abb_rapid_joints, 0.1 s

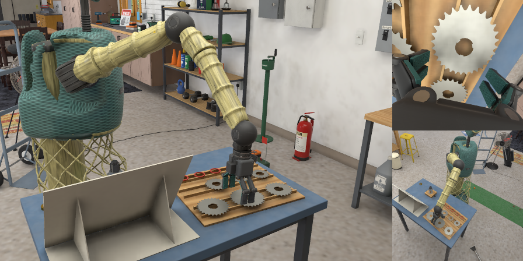R joints 118 6 -32 81 31 -46 102, 782 -568 42, -6 -4 -100, 55 -84 1, 112. Torso joints 678. Base. Camera 772 -1744 716, -11 93 -35, 99 12 1
MoveAbsJ [117.8,6.3,-32.2,81.5,31.1,-46.0,101.9], vmax, fine, tool0;
g_MoveTo 111.9;
Set_torso [677.7];
Set_base [0.0,0.0,0.0];

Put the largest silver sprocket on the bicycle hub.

MoveAbsJ [117.6,6.7,-32.0,82.0,31.1,-45.2,101.3], vmax, fine, tool0;
Set_base [0.1,0.0,0.0];
